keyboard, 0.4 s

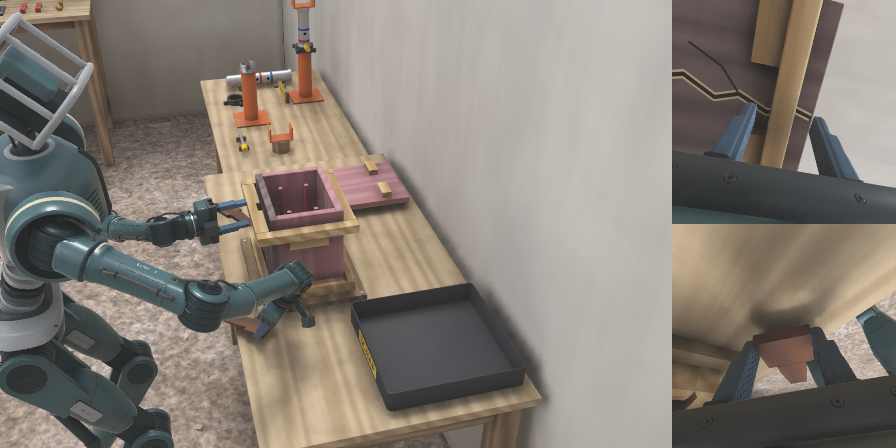R -178 1205 1345, -41 89 20, -43 0 -90, 53. L -244 1023 1575, 91 1 42, 1 -100 -1, 55. Base. Camera 1241, 0 56 83, 100 0 0

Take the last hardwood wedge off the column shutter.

R> a1 f5 w1 j1 x10 L> d6 w3 x11
